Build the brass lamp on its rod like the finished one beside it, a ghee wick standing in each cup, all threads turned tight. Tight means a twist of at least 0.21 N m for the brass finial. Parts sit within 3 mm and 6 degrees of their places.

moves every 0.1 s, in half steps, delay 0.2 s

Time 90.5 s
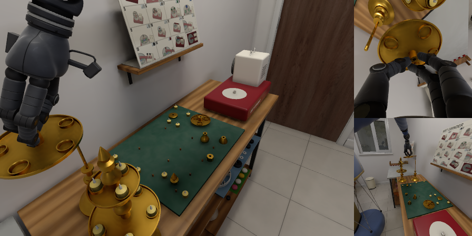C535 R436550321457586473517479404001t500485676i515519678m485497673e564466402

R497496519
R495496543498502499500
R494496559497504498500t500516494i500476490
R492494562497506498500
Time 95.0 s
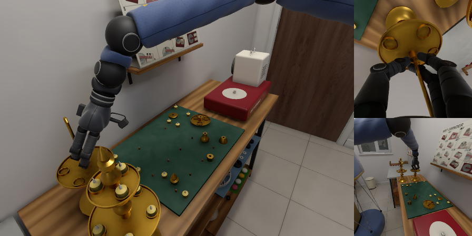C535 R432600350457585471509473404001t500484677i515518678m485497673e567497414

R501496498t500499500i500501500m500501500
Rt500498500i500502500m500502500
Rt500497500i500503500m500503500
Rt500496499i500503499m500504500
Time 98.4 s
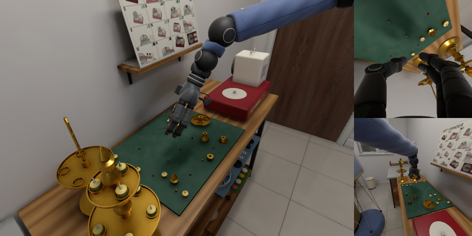C535 R500608393453583470513473405026t500475677i515524678m485524678e644506433

R583526556
R582526558501500503500
R580528557e581520485
R573530552499498502500
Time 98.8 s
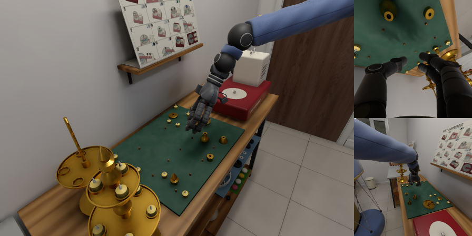C535 R518615406452582469515473405026t500475677i515524678m485524678e664512431

R545530533
R518530512
R504522501
R501512498
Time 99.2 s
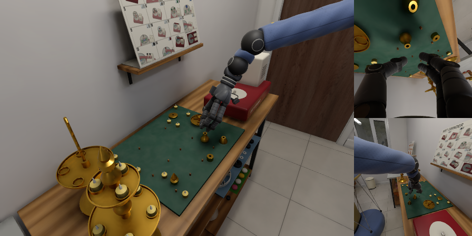C535 R528621413451581468516472405026t500475677i515524678m485524678e673515429

R501502498
hold
hold
hold
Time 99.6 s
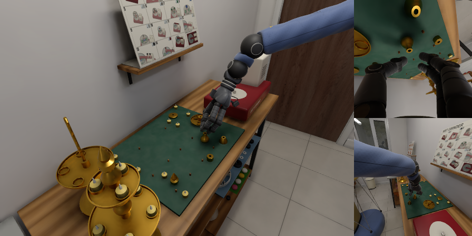C535 R529624414452582468516473405026t500475677i515524678m485524678e673516429

R500510500503500499500t500501500i500499500m500499500
R501522503
R500528500502500501500
R501526498
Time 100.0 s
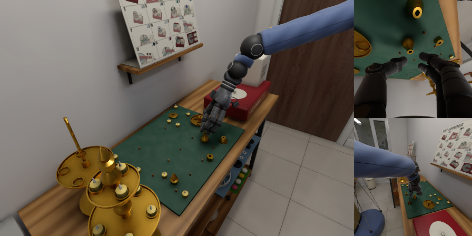C535 R529626414452582469516474405026t500475676i515523678m485523678e672516429

R501520498
R499514497
hold
hold
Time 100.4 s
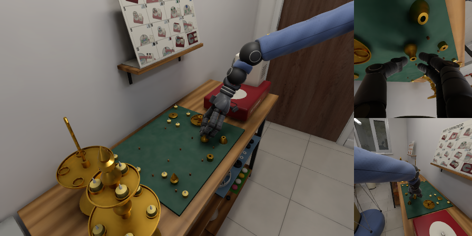C535 R528631415451582469516474405025t500476676i515523678m485523678e671517429

R501496498
hold
Rt500504500i500496500m500496500
Rt500505500i500495500m500495500
Ri500495500m500495500
Rt500505500i500495500m500495500
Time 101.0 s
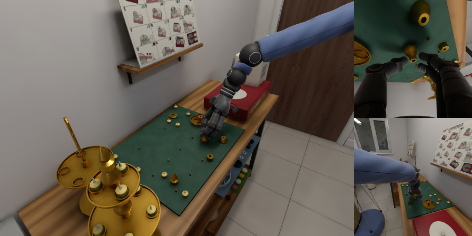C535 R528632415451582470516474405021t500478676i515521678m485521678e671518429

Rt500505500i500495500m500495500
Rt500502500i500495500m500495500
Rt500499500i500499500m500495500
Rm500495500
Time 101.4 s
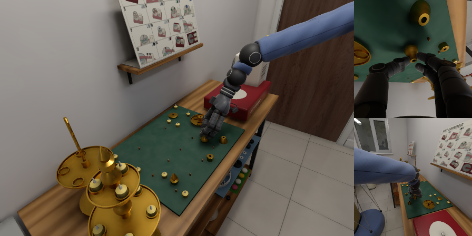C535 R528632415451582470516474405012t500482677i515517678m485516678e671518429

Rm500495500
Rm500495500
Rt500506498i500495498m500498498
Rt500509497i500493498m500497498
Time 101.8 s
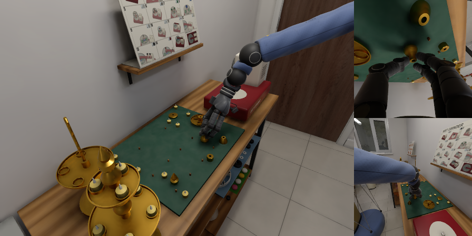C535 R528632415451582470516474405010t500481677i515516678m485510678e671518429

Rt500508497
Ri500493498
Ri500491497m500498499
R501490498
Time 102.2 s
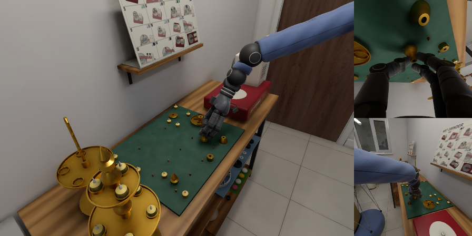C535 R528632415451582470516474405005t500484676i515516679m485507677e671518429

R499478497t500506498e504492501
R499456494t500507497i500490496m500498499e505488496
R496434492t500509497i500489496m500498499e509482497
R477420480t500510496i500488495m500497499e494480501
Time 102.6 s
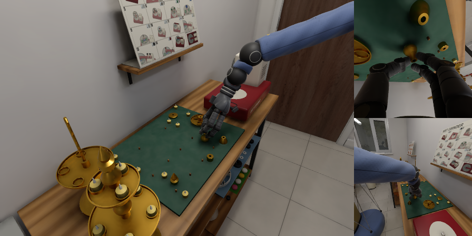C535 R528631415451582470516474405004t500484676i515516679m485505676e671517429

R456418465t500511496i500487495m500496499e474480506
R438424456t500512495i500485494m500496498e450476510
R432430451t500512495e440474510
R430430450t500513495i500484494m500497499e440472510
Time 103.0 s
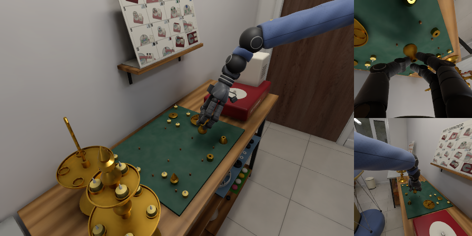C535 R523615411451582470516474405002t500485676i515516679m485502675e670513429

R433430450e435468507
R433432450
R433432450
R432430451t500512495i500482493
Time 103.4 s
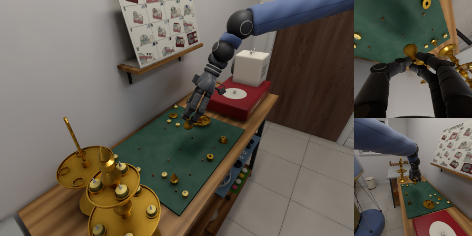C535 R508601401452582470516474405000t500486676i515516679m485500674e656505431

R432432451
R431432448e427464497
R431432448e425460493
R431432448e426466491
